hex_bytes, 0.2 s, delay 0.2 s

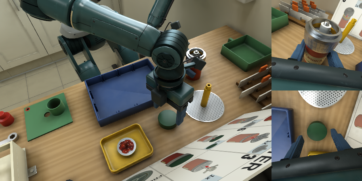R 46 449 311, 1 100 -1, 67 -1 -74, 71. L 158 458 483, 71 30 -63, -66 1 -75, 50. Camera 496, -7 75 66, 100 10 0

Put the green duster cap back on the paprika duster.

7FD7FD8968008008005BD800800800800800800A78
